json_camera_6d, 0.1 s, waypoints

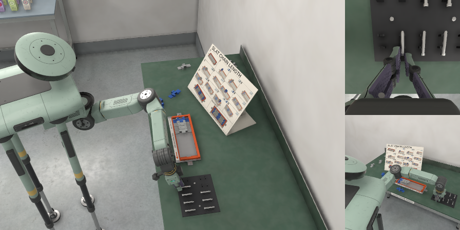R 29 325 1669, 28 63 73, 14 72 -68, 8. Base. Camera 2349, -1 -68 -73
{"arm": {"position": [0.029, 0.325, 1.669], "rotation": [0.949, -0.294, -0.113, 0.143, 0.721, -0.678], "gripper": 0.008}, "base": [0.000, 0.000, 0.000]}

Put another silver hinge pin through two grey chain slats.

{"arm": {"position": [0.029, 0.306, 1.650], "rotation": [0.950, -0.291, -0.113, 0.141, 0.724, -0.675], "gripper": 0.000}, "base": [0.000, 0.000, 0.000]}
